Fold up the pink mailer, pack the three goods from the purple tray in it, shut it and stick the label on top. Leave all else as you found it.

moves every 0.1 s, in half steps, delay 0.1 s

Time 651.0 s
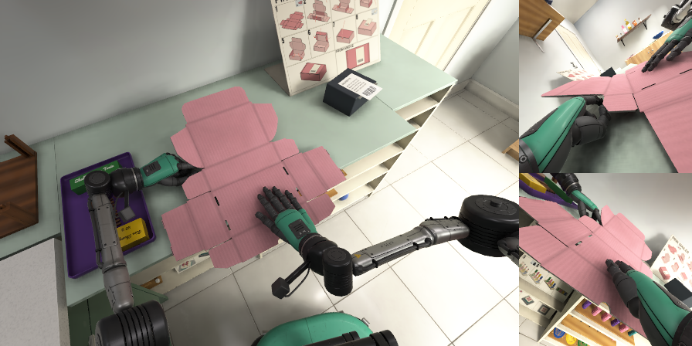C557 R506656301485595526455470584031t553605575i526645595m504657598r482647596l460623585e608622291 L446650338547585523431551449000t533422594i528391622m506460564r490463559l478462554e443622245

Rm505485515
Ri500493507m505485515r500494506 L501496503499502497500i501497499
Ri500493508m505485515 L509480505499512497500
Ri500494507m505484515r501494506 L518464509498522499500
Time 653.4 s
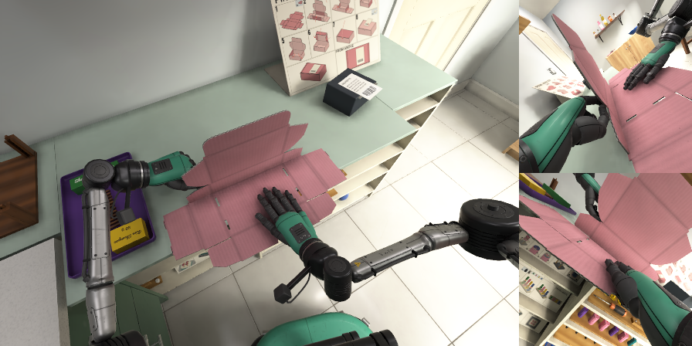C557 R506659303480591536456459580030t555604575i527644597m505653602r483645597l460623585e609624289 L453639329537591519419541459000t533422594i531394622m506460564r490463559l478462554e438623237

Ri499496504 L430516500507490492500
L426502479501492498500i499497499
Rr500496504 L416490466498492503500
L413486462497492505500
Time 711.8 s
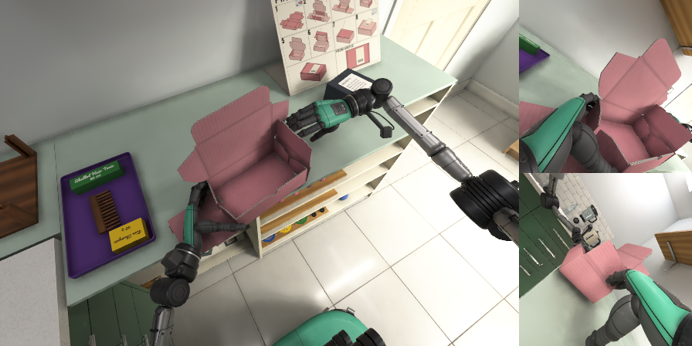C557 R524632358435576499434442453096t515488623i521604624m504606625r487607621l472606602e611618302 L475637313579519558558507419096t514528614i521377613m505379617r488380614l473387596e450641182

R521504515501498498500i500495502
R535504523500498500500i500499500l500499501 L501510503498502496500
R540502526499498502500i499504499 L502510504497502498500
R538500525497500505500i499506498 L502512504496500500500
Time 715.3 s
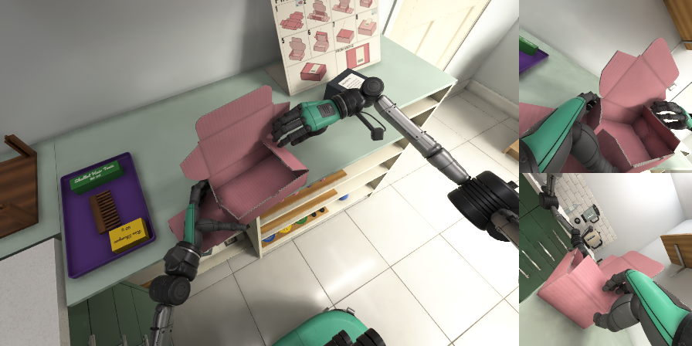C557 R512627349437578501432446450063t515509625i521584625m504589625r487586621l473589609e609619302 L475638314579523558558507419096t516531612i522375611m504376614r488378613l473385594e450640183

R479518488506500490500t500496499i501503499r500500501l500499500
R484516492507500488500i500500501m500499500 Ll501499498
R487516495509500485500t500507500i500492501m500497500r500496500l500496500
R489518496511500481500t501518499i500487500m500494500e503484507 Ll501498498
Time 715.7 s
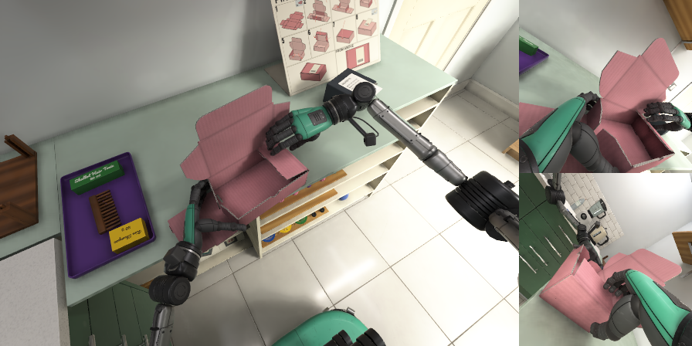C557 R509631347445583506428456447060t515511624i521584625m504587625r487585622l473586609e609618302 L475638314579523557558507419096t516531612i522374611m504376614r488378613l473386594e450640183

R492520498514500480500t501523497i500484499m500493499r500495500l499495500
R496516500513500482500t502526495i500482498m500491499r500493500l500493500
R496514500511500481500t501509499i500491499m500496500 Ll502499499
R494514499510500483500t501503500i500492499m500494500r500492500l500493500 Lt500499500
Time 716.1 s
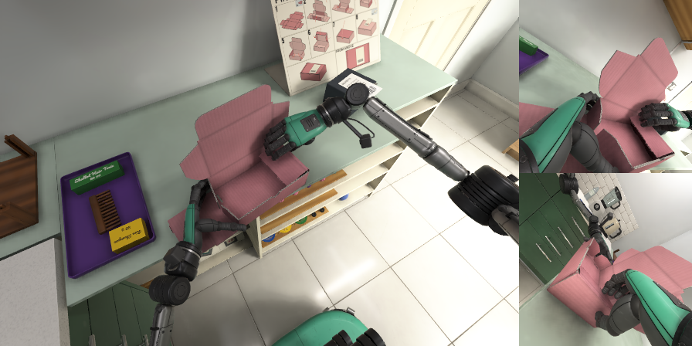C557 R509634347456589514423470444034t515527623i521573625m504578625r487579622l473580609e609615304 L475638314579523557558507419096t516531612i522374611m504376614r488378613l473385594e450640183

R495514497510500483500t501498500i500495499m500497500r500492500l500493500
R496516500510500483500t501498501i500497500
R497514501509498485500t501507499i500495500m500496500r500495500l500495500
R499514502509498485500t500503500i500496500m500497500
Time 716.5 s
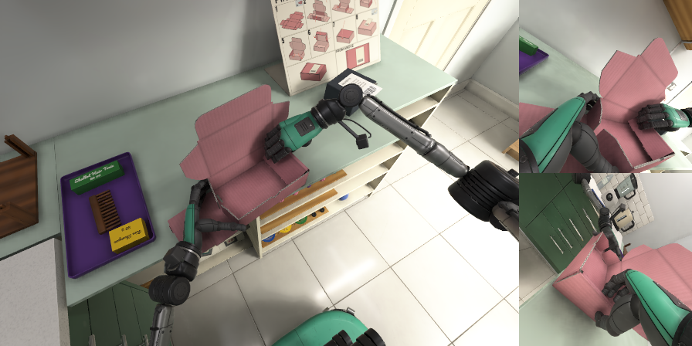C557 R509636347467592522420486441030t515527623i521569625m504573625r487569622l473571609e608612305 L475638314579523557558507418096t516531611i522374611m504376614r488378613l473385594e450640183

R501514503511500486500t500501500r500496500l500496500
R499512502510500487500t500502500i500496500m500498500r500496500l500496500 Li500501501l503500500
R501508503507500488500t501504500i500495500m500497500
R501508503506500490500t500505499i500495500r500498500l500498500 Lt500499501
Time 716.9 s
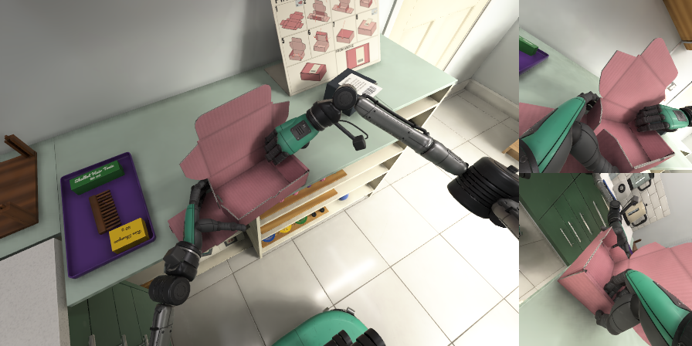C557 R510638347475593528420496441025t515528623i520566625m504571625r487565622l473567609e607611305 L475638314579523557558507418096t516531611i522375611m504376614r488378613l473385594e450640183

R502508504504500493500t500506499i500494499m500497500r500498500l500498500 Ll503499498
R502506504t500507499i500494499m500496500r500497500l500497500
R504506505t501507499i500493499 Ll503500499
R504506505497500501500t501508498i500491498m500497500r500497500l500497500
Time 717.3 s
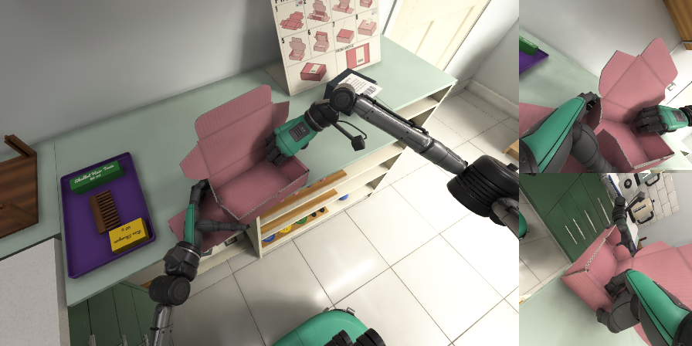C557 R510638347477593530420500441019t515532623i520566625m504567625r487563622l473564609e606610306 L475638314579523557558507418096t516531612i522374611m504376614r488378613l473385594e450640183

R504508505t501509497i500488497m500497499
R504508505499500502500t501510497i500486497m500496499r500497499l500498500 Ll504500500
R504506505499500502500t502511496i500486496r501496499
Rt502512496i500485496
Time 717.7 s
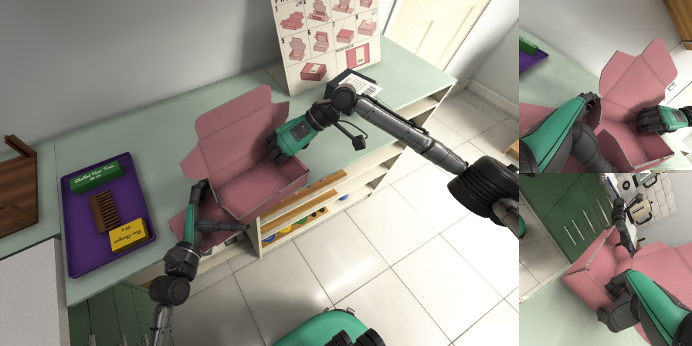C557 R510638347475593529420497440017t515533623i521565626m504565624r488561622l473562609e607611305 L475638314579523557558507418096t516531612i522374611m504376614r488378613l473385594e450640183

R504508505497502501500t502514495 Ll504500499
Rt502515495i500485495 Ll504499499
R504508505500500500500 Ll504500499
Rt502517495i499484495m500496499r500496498
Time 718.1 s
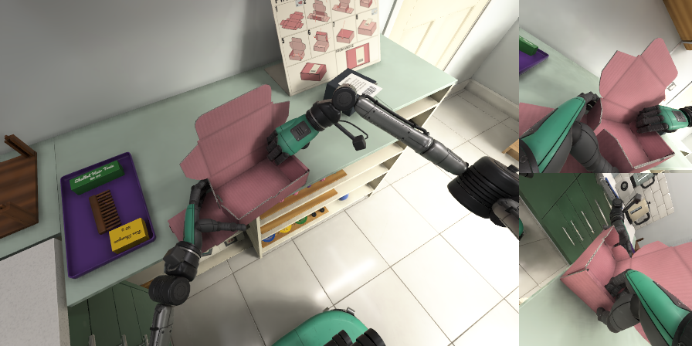C557 R510638347475593528420496441017t515533623i521565625m504565624r488561622l473562609e607611305 L475638314579523557557507418096t516531612i522375611m504376614r488378613l473385594e450640183

Rt502518494i499483495 Lt499500500
hold
Rt503520493i500482494
R504506505497500501500
R504504505493500508500t503521492i500480493m500495498 Ll504499499
R506502506489502514500t503522491 Lt500501499
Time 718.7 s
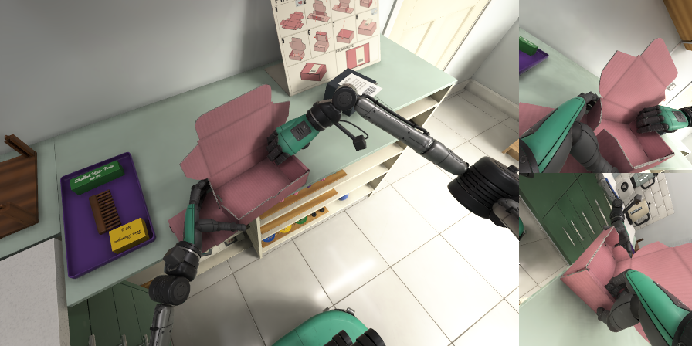C557 R510638348472592526420493440016t515533623i521565626m504564625r488561622l473562609e607612305 L475638314579523557557507418096t515531612i522374611m504376614r488378613l473385594e450640183

R506500506488502516500t504525490i499477492m500492498l500498500
R505498508490500517500 Ll504499498
R503496507490500517500t504526489i498477491m500492497 Lt500499501
R502496504491500515500t504528488i498478491m500492497r500494498l500498500 Ll505500499
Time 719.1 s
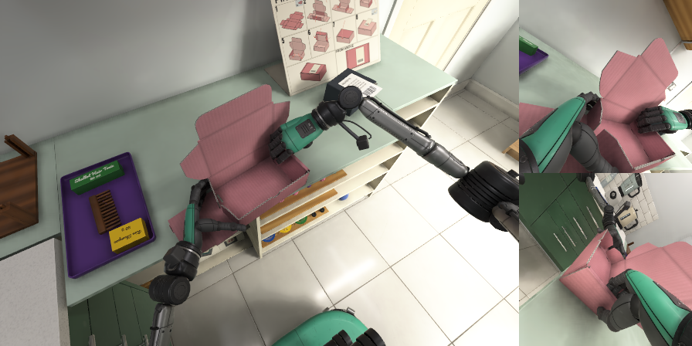C557 R511638348463591520421481442011t515536623i521561625m504562625r488562622l472561609e609614304 L475638314579523557557507418096t515532611i522375611m504376614r488378613l473385594e450640183

hold
R499498502t505527488i500485494m500495498r501495498l501493498
R499498502497502501500t505527487i501485494
hold
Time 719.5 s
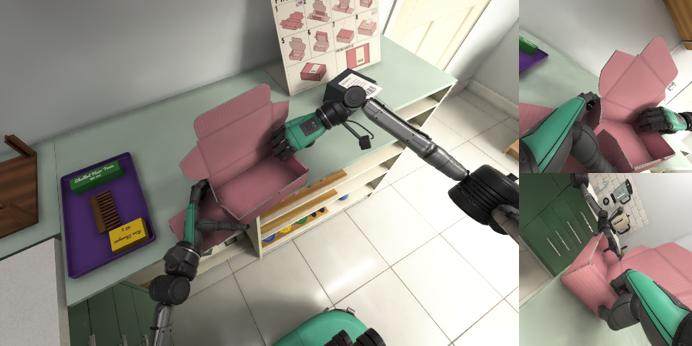C557 R511638348459590516422475442005t515537622i519555624m504558623r488560621l472563610e609615303 L475638314579523557557507418096t515531612i522374611m504376614r488378613l473385594e450640183

hold
Rt504524489i500487494m500496498r500496499l501496499
R497500501502502504500t503517494i501491497m500498500r500497499
R498502499520506505500t503512496i501493498m501500500l500497499e530502492
R499504495539508505500t502509497i500495498
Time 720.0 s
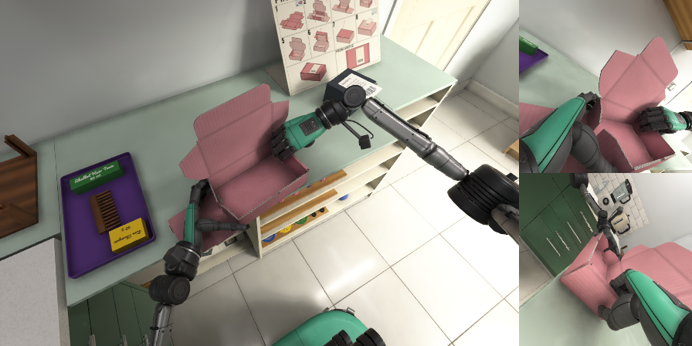C557 R511638348458588522422478442005t516537623i521556625m504559624r488560621l473563609e611615303 L475638314579523557558507418096t516531612i522374611m504376614r488378613l473385594e450640183

R500504493547508507500t501507498i499497499m500501500r500498499l500496499
R499504495549508511500t501505499r500499500
R499508497553506513500t500505499i500498499l500500501
R499512497553504513500t500503499i500497499l500501501 Ll506500499
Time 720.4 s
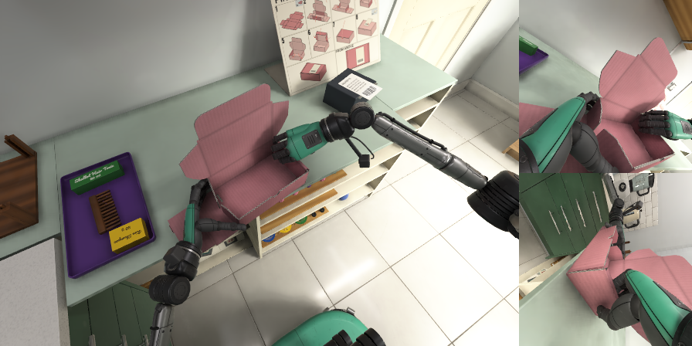C557 R511638348454570555420493441007t516536623i520557625m504559624r488560621l473560609e623617298 L475638314579523557558507418096t516531612i522374611m504376614r488378613l473385594e450640183

R499512497537502508500t500502500
R498514499519500504500t500501500i500497500m500501501l500499500 Li500502500
R499520502
R499524502t501504499m500500501 Lm500501500
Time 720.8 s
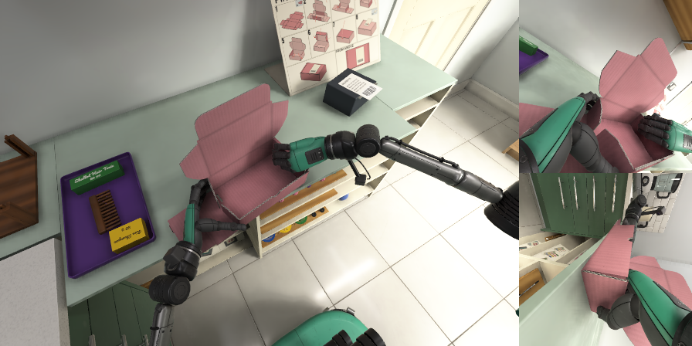C557 R511639348451556567419500441008t515535624i521556625m504560625r488559621l473560609e627619295 L475638314579523557558507418096t515531612i521375610m504376614r488378613l473385594e450640183

R499526502500500500500t501505499i500496499m500498500l500499500 Li500502501
Rt501506499
hold
Ri500496499l500499500 Li500501502
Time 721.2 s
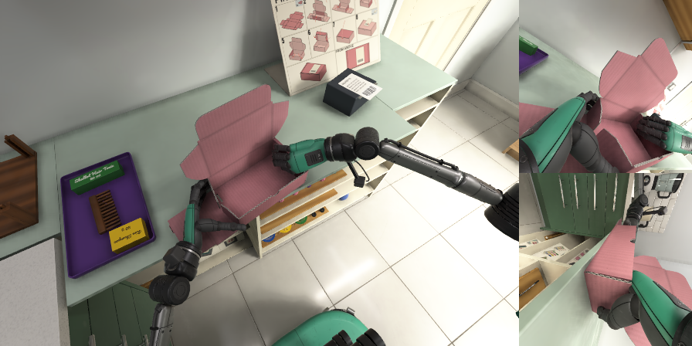C557 R511639348451557566419500441007t514535624i521556625m504558625r488559621l473559609e627619295 L475638314579523557557507418096t515531612i521375610m504376614r488378613l473385594e450640183

Rt501506498
hold
R501520503t501504499i500497499 Lm500501501
R501510503t501501500i500499500
R499500502t500499500i500501500m500501500r500501500l500501500 Li500502501l507500499
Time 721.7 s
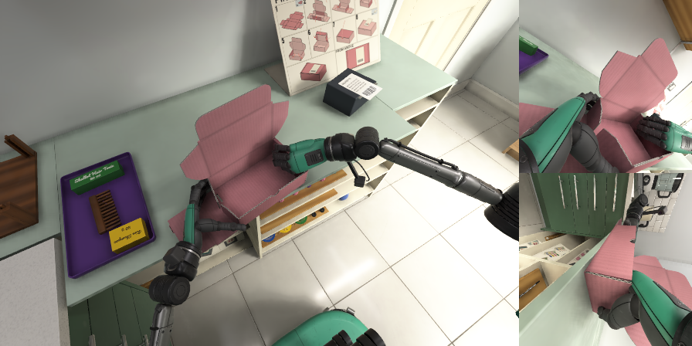C557 R511639348452557566419500441008t514535624i521557626m504558625r488559621l473558609e627619295 L475638314579523557558507418096t515531612i521374611m504376615r488378613l473385594e450640183

R498496503498498499500t500499500i500501500m500502500r500502500l500502500
R498492503493498496500t500498500i500502500m500503500r500503500l500503500
R498484503486500492500t500497500i500502500m500503500r500503500l500503500
R499478502478500487500t500494500i500507499m500506500r500505500l500507500
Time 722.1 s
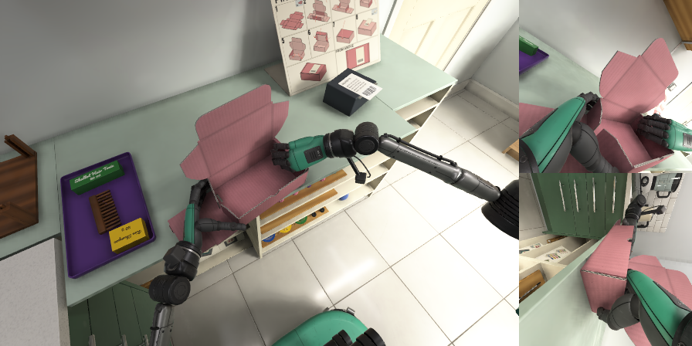C557 R511638348454563563420500441013t514533624i521559626m504561625r488562621l473561609e625618297 L475638314579523558558507419096t515531612i521375611m504377615r488378613l473385594e450640183

R500464500463500480500t501496500m500504500l500507500 Lm500500499
R500452496448498474500i500505500
R503450495445498472500
R507454497447498471500
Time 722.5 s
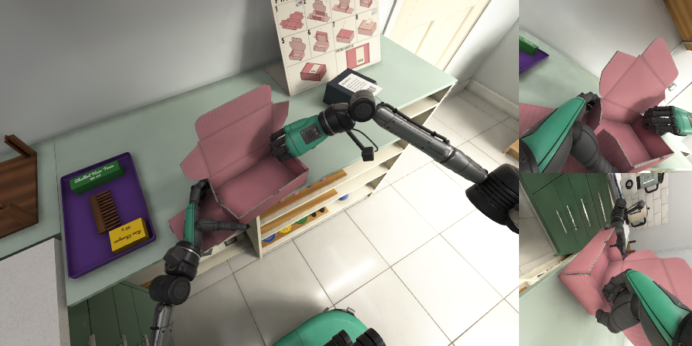C557 R512629346470590533420495441022t515529624i521565626m504565625r488566621l473568610e613611304 L475638314579523558558507419096t515531612i521375611m504377614r488378613l473385594e450640183

R511460497450496470500t500499500
R515466498452496471500e433448525 Li500501500m500500501
R526486495457498474500
R535506493467498478500
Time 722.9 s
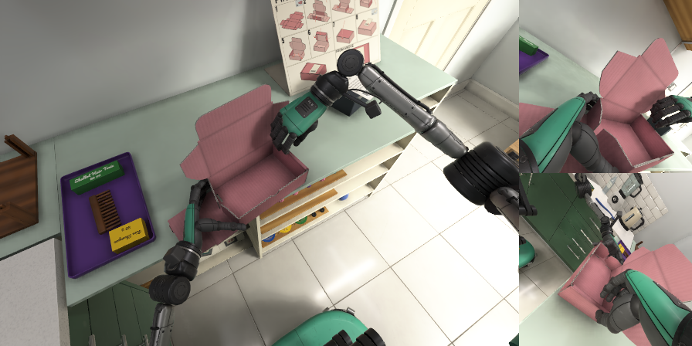C557 R517623345488599504420493441022t515528624i521566626m504565625r488566621l473568609e600602309 L475638314579523558558507419096t515531612i521375611m504376614r488378613l473386594e450640183

R525522494482498487500
R508528498 Ll507500499
R500532500
R499532502 Li500500501
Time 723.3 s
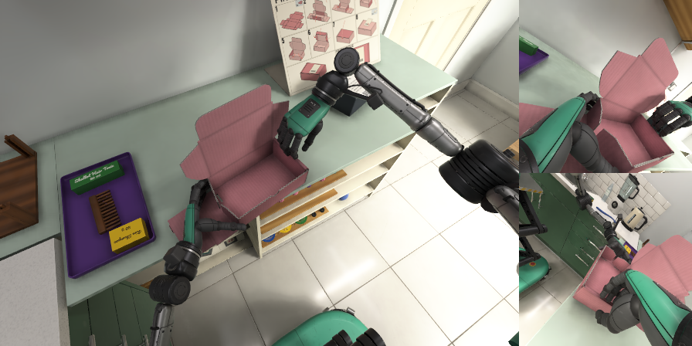C557 R520627343493600496420492441021t515528624i521564625m504565625r488566621l473568610e599602309 L475638314579523557558507418096t515531612i521375611m504376615r488378613l473385594e450640183

R501534503
Rm500501501 Ll508500499
Ri500503501
Ri500504502m500502502
Li500502501m500501500l508500498
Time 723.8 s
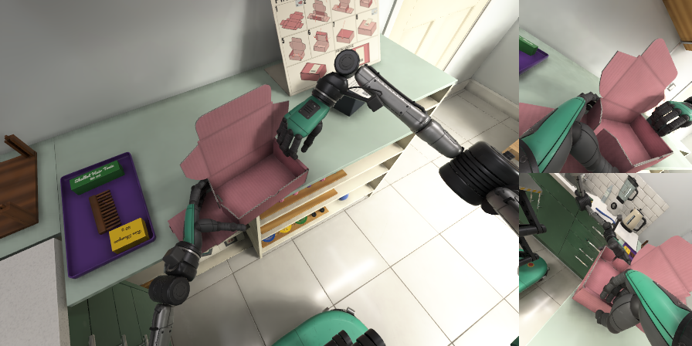C557 R520627343492600495420491441021t515528624i521563625m504564625r488566621l473568609e599603309 L475638314579522557557507418096t515531612i521374611m504376614r488378613l473385594e450640183

Ri501505502m500503502 Ll508500499
Ll508501499
R501532503i501506502 Lm500501500 B500499501
Rm499503502 L498510503 B500497502
R499532502501502494500i501507502 L496510502 B500495503
R500532500 L495510504498502496500 B500494505
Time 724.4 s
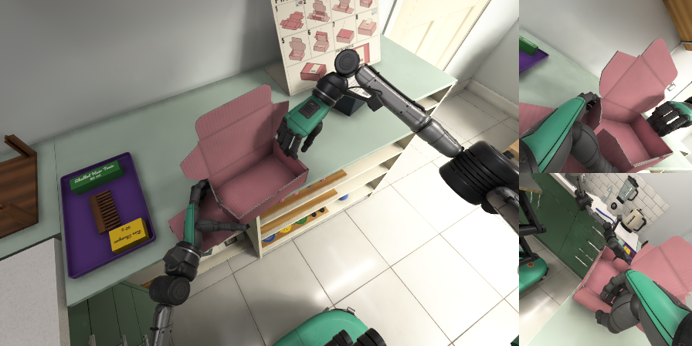C557 R520627343492600495420491441021t515528624i521564625m504565625r488566621l473568609e599603309 L475638314579522558558507419096t515531612i521374611m504376614r488378613l473386594e451640183

R498532499500502496500m499503502 L493510503i501502500 B500492506
R497532498500504496500i501507502 L492510502499502497500 B500490507
R498532496i501508502 L492512502499504497500l508499498 B500489508
R496532495501504494500i501508503m500504503 L490510501498504496500 B500488509
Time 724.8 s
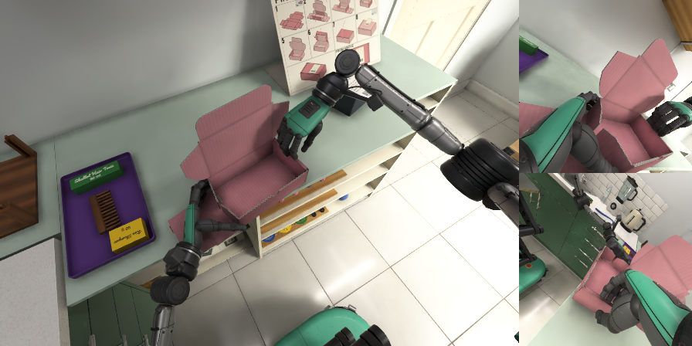C557 R520627343492600495420490441022t515528624i521564625m504565625r488566621l473568610e602604312 L475638314579522557557507418096t515531612i522375610m504376614r488378613l473385594e454640183

R494532494501504494500i501508503 L489510503498504496500 B500486509
R494532494501504494500i501509503 L487510502498504496500i500501501 B500485510
R495534492501504494500 L489510503498504496500 B500485511
R493534491501506494500 L489510503498504496500 B500484511
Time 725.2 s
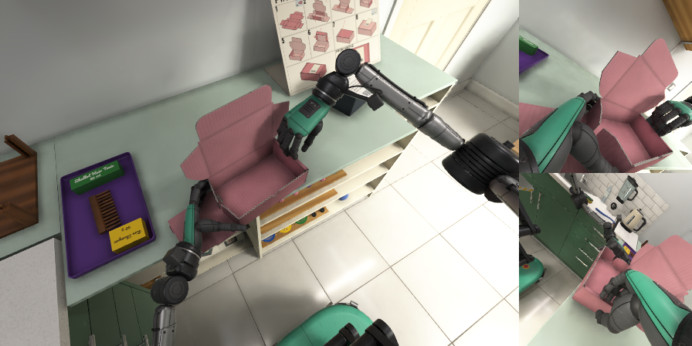C557 R520627343492600495420491441022t515528624i521564626m504566626r488566621l473568609e605604316 L475638314579523557557507418096t515531612i522375610m504376614r488378613l473385594e460640183

R493534491 L487510502498504496500 B500484511
R493534491501504494500i500509501 L487510502498506496500i500501501l509500498 B501484511
R493534491501506494500 L487510502i500501502 B501484511
R492534493m500502501 L487510502499504497500 B500484511
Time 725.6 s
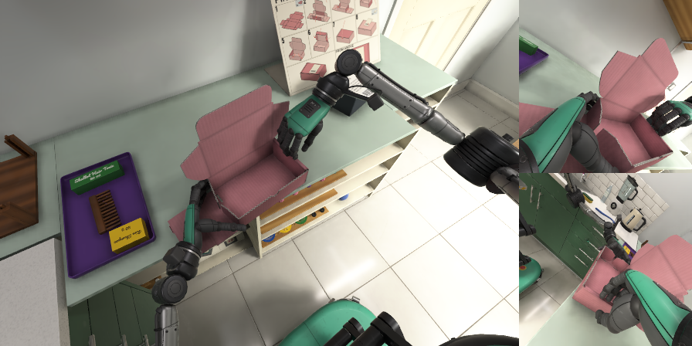C557 R520627343492600495420491441023t515528624i521565625m504566625r488566621l473568609e608605321 L475638314578523558558507419096t515531612i522374611m504377614r488378613l473385594e467640185

R494534494501504494500i500509501 L487510502499506497500l509500498 B500485510
R494534494501504494500 L489510503 B500487510
R493534496501504494500i501509501 L489510503498504496500 B500488509
R493532496501504494500m500501502 L489510503498504496500 B500489508
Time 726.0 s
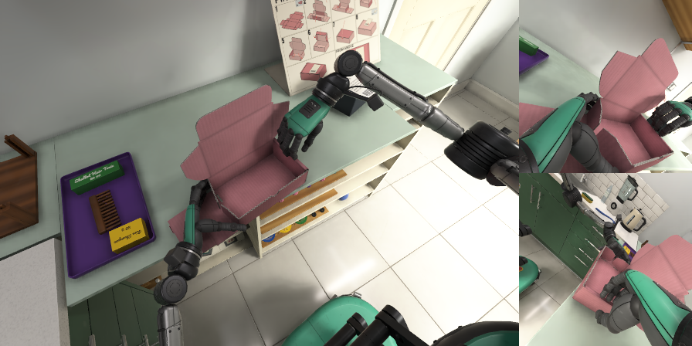C557 R520627343492600495420491441023t515528624i521565625m504566625r488566621l473568609e610606326 L475638314579523558558507419096t515531612i522374611m504376614r488378613l473386594e473640186

R495532497 L492510502498504496500 B500490507
R498530499501502494500i500498500 L492510502i500502501 B500492505
R500528500500504496500i499493499 Li499502500 B500493504
Ri499493499m499504505 L495510501498502496500 B500495503
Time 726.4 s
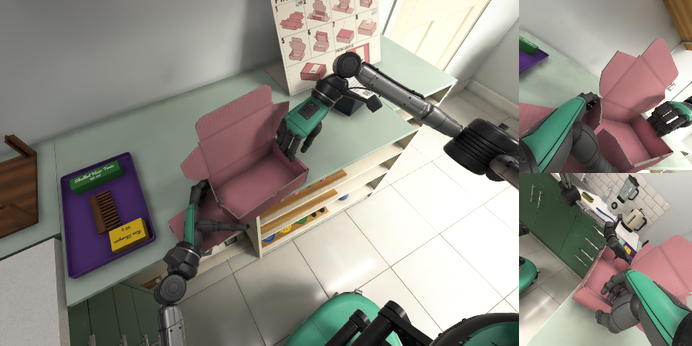C557 R519628343492600495420491441024t515528624i521568626m504564623r488566621l473568609e612607328 L475638314579523558558507419096t515531612i521375611m504376614r488378613l473386594e476640187

L496510502i500502500
Ri500498500m499504505 Ll510500498
R500530504m500504505
R501530505 Lm501501501
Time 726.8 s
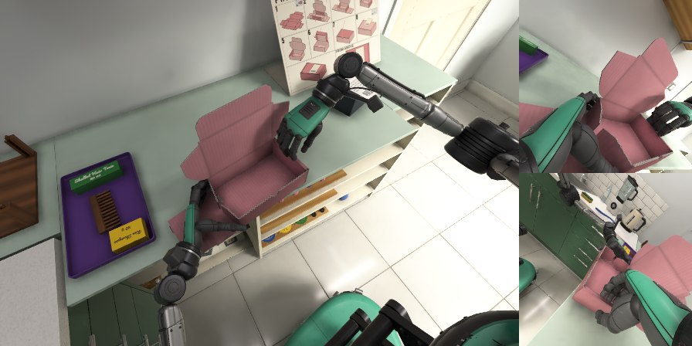C557 R519628343491600495420490441022t515528624i521566625m504564624r488566621l473568609e612607329 L475638314579523557557506418096t515531612i521375610m504376614r488378612l473385594e477640187

Rm500506506 Ll510500498
Rm500507506
Li500501501r500501500l510500498
Rm499507505 Ll510500498
Rm499508505 Lm500501501
hold
Li500501501
R498498503500500500500m499509505 L498502503500500500500m499501500
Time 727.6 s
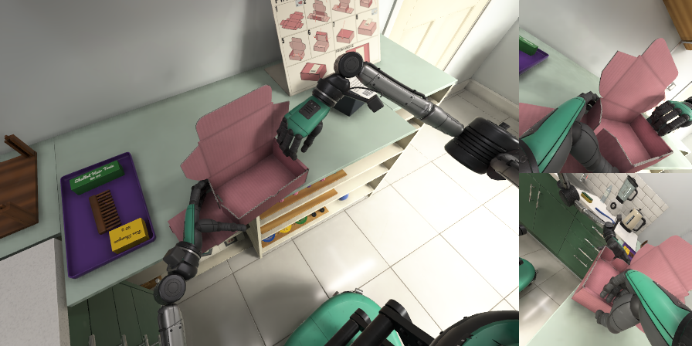C557 R520627343491600495420490441022t515528624i521566625m504564625r488566621l473568610e612607329 L475638314579523557557507418096t515531612i522375611m505376615r488378612l473385594e477640187

R498486503
R496480502m500506503
R500480500m501495497 Li500501501
R487486490499502497500t500503500i500497500m501490496r500497500l500497500 Lm500499499
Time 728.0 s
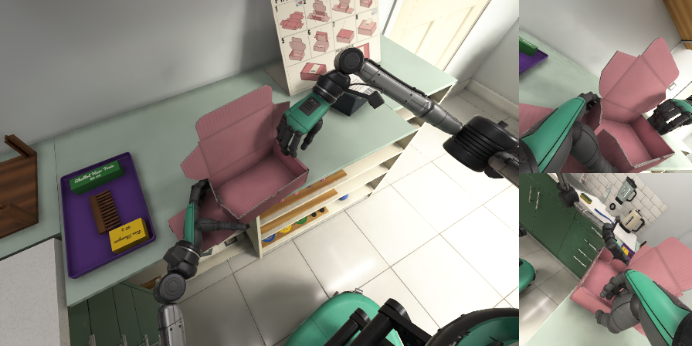C557 R519624343491599495420490441026t515528624i521566625m503573630r488566621l473568609e612606329 L475638314579523557557507418096t515531612i521375611m504377615r488378612l473386595e477640187

R455490473501506494500m500490496 Ll511499497
R431500459503508490500t500500501i500499500m500496498r500500501l500499500 L501502503499498497500t500504496i500496496m500495495r500495496l510494493
R429518451503506490500t500501499i500498499m500498499r500499500l500499500 L506500506500496496500t500505494i500494495m500493494r500490492l508489486
R439540454504504493500t501509497i500494498m500498499 L509496508500496496500t500504495i500495496r500492493l507490486
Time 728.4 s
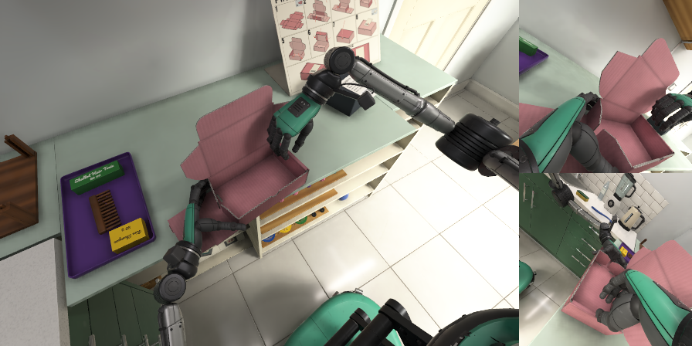C557 R508624335497600497417496444018t515530624i521563625m504562625r488564622l473566610e602605328 L475637315578522559559506419096t515535608i521371608m504372610r488373608l472380590e477640187

R454564468503502495500t500501500i500499500m500501500r500499500 L509492508499496497500i500499499l508492488
R472578481503502495500i500502501e487522490 L496490500498498499500r499499499
R487570490m500501501 L472486485497502505500l502498497
R498554496 L445484467492506514500l501500501
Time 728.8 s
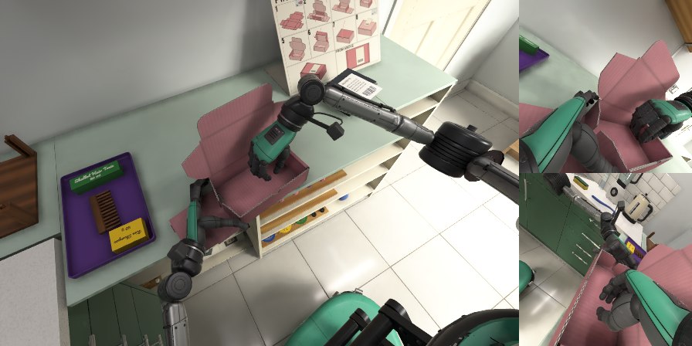C557 R501637330501600500416500446016t515532624i521562625m504563625r488563622l473565610e598609326 L475636315577522559560505420096t515536606i521370607m504369608r488369605l469374582e475638186

R500540500 L424484452488512523500l500501501
R500528500 L419482449486516531500
R500522500 L441482462486518536500
Rt500501500 L463486476486522538500
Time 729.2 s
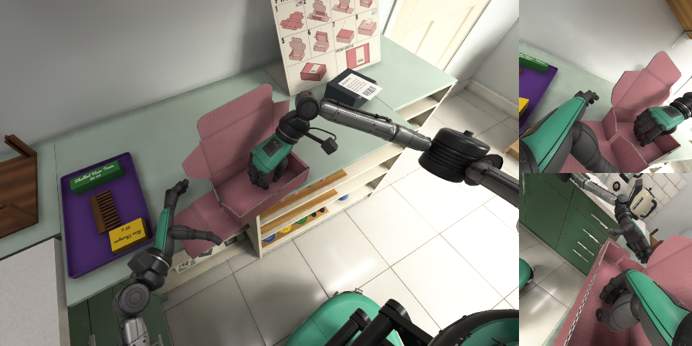C557 R501642330500600500416500446017t515530624i521562625m504562625r488563622l473565610e599611325 L460632304576542549551508414096t515536606i521370607m504369608r487369605l469375583e468629184

Rm500501500 L475486483489528545500
L482484483494532550500
R502522501 L491484480499534556500
L497486482504534556500
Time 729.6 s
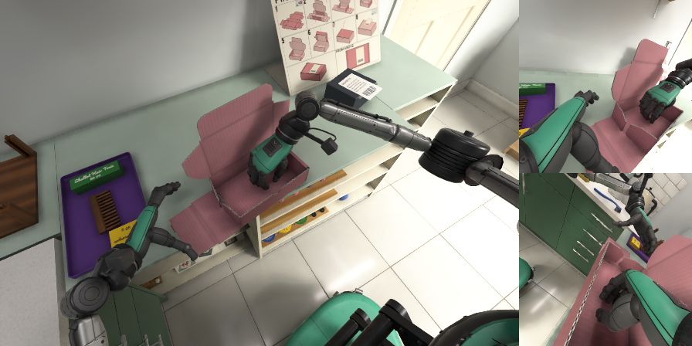C557 R501642330500600500416500446017t515530624i521562625m504562625r488563622l473565610e598611325 L455630298562573528523517404096t515536606i521370607m504369608r487369605l469375583e462622188

L502490485507528546500
L506494490511522537500
L506494490511520532500
L504496493507518527500
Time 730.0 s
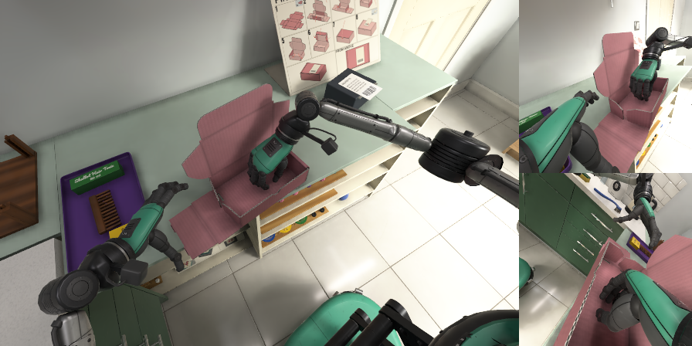C557 R501642330500600500416500446017t515530624i521562625m504562625r488563622l473565610e598611325 L456628295543587523500526403096t515536606i521370607m504369608r487369605l469375583e461620186

Rt500502501 L501498498503510514500
hold
L499502502500500500500
hold
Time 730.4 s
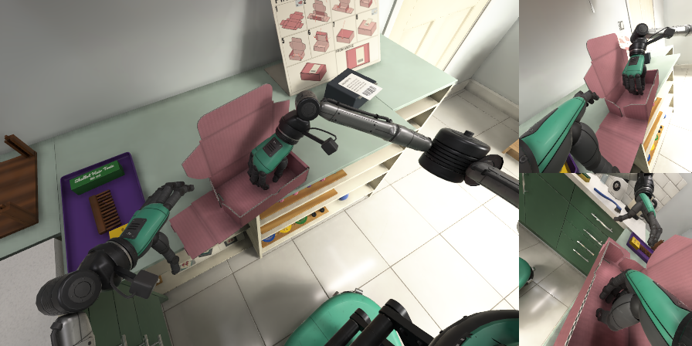C557 R501642330500600500416500446016t515532625i521563625m504563625r488563622l473565610e598611325 L456628294536590523492528404096t515536606i521370607m504369608r487369605l469375583e461619186

hold
Lt502499501i500499499l500500501
Lt526482510i501496498m500497500
Lt555450508i503492495m500490500r499497499l499500501
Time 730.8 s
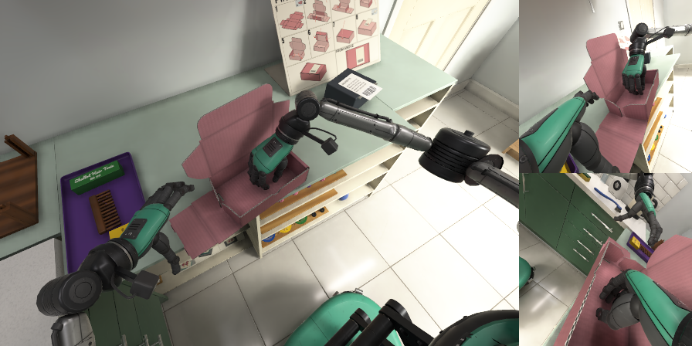C557 R501642330500600501416501446016t515532625i521563625m504563625r488563622l473565610e598610325 L456628293536590523492528404096t533526613i522367606m504367608r487369605l469375584e461619186

Lt562418490i504490493m500484498r498494498l496501501
Rt501500500 Lt534401468i504494495m501483494r496489495l493501501
Lt487409461i502495495m501491497r496490494l492500499
Rt501500499 Lt473445474i501497497
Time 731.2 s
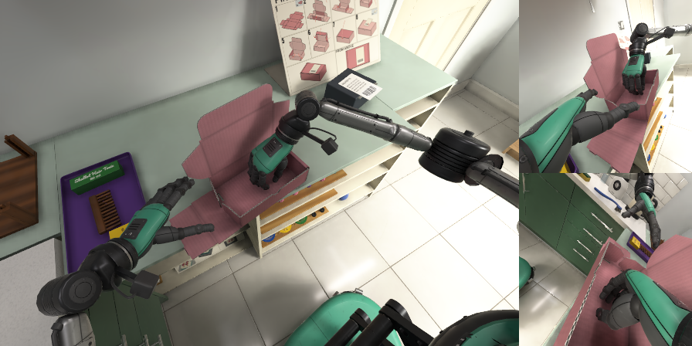C557 R501642330500600501416501446016t515532625i521563625m504563625r488563622l473565610e598610325 L456628294536590523492527404052t583421584i526359599m504348603r483357599l463378587e461619186

Lt481481493i501498499m500501501l497499499
Lt491499505i501506507m500519514r500505505
Lt491509513i502513512m500571520r502539523l501514512
Lt483515516i502525519m501604484r506590509l509558518
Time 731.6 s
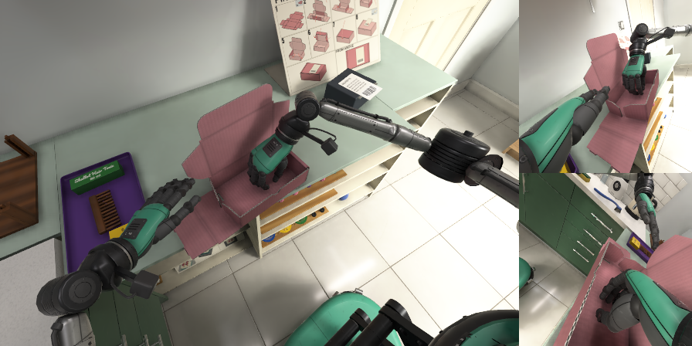C557 R501642330500600500416500446017t515530624i521562625m504562625r488563622l473565610e598611325 L456628294536590523492528404007t556406586i528367607m504401626r484383617l462388595e461619186

Lt476516512i502522515m501583449r507596462l516582488
Rt501502501 Lt481512506i500516509m501534444r505559441l514563454
Lt489506502i500510505r502515459l510523454
Lm500500491l503501478
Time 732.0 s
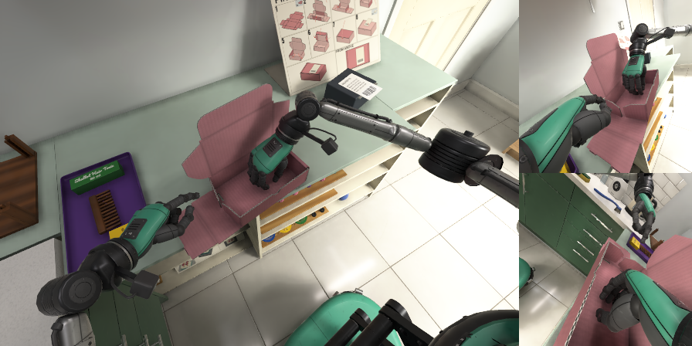C557 R501642330500600500416500446016t515531624i521562625m504563625r488563622l473565610e599611325 L456628294536590523492528404000t534420595i529388620m505460567r490464565l478464560e461619186

Lt499502500m500500497r500499494l501499494
L497506489504500505500t500502500i500501500l500499498e498492476
L498512452514502520500r500499497e502482419
L501516421520502533500e509460372
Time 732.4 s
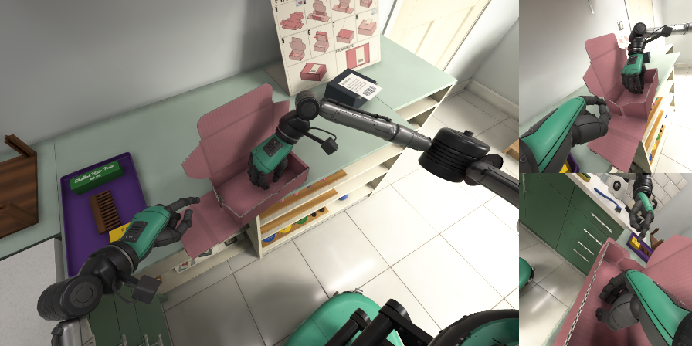C557 R501642330500600500416500446016t516532625i521562625m504563625r488563622l473565610e598611326 L456629287527592529488533406000t533422595i529391621m505460564r490463559l478462554e461617178

L503522425522502529500e517452378
L503526444519502519500e523464407
Rt500501500 L502532457518500513500e535500430
Rt501501500 L502540457517498510500e556550445
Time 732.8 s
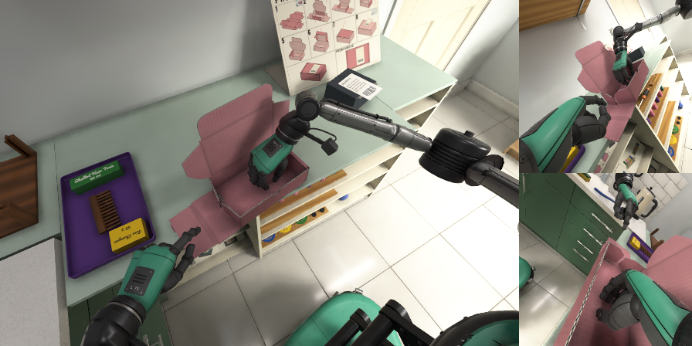C557 R501642330500600500416501446016t515531625i521563625m504563625r488563622l473565610e598611325 L457634276513590541482543411000t533422595i529390621m505460564r490463559l478462554e467611156

L501560447524496503500e589594448
L497582442530494497500e618614459
L496594456529492494500e623610485
Rt501500500 L500594477527490493500e610590507
